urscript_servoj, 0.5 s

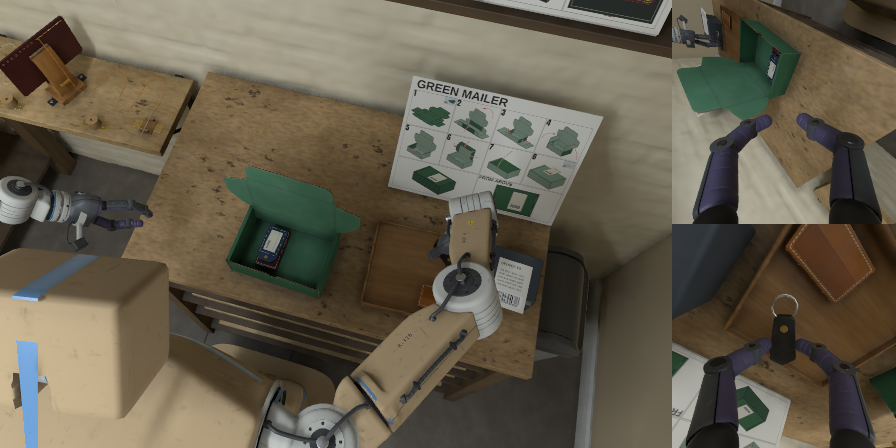R joints 91 36 -124 51 -55 23 -17, 502 -423 928, 10 9 -99, -64 77 0, 27, tips 0 -23 146, 0 20 147. L joints 49 80 -58 134 -41 0 74, 340 226 1061, 35 -66 -67, -31 59 -74, 28, tips 0 23 146, 0 -22 147. Torso joints 605. Base. Camera 21 -300 2073, 38 11 -92, 28 -96 0
servoj([1.5804, 0.6232, -2.1584, 0.8925, -0.9578, 0.4020, -0.2904]) # right
rq_move(201) # right
set_thumb([0.000, -0.023, 0.146]) # right
set_index([0.000, 0.020, 0.147]) # right
servoj([0.8492, 1.4031, -1.0145, 2.3338, -0.7134, 0.0082, 1.2986]) # left
rq_move(198) # left
set_thumb([0.000, 0.023, 0.146]) # left
set_index([0.000, -0.022, 0.147]) # left
set_torso([0.605])
set_base([0.000, 0.000, 0.0000])

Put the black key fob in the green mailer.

servoj([1.6079, 0.7262, -1.8785, 1.6407, -1.1605, -0.0595, 0.4830]) # right
rq_move(232) # right
set_thumb([0.000, -0.019, 0.145]) # right
set_index([0.000, 0.015, 0.145]) # right
servoj([0.8497, 1.4014, -1.0145, 2.3319, -0.7143, 0.0087, 1.2982]) # left
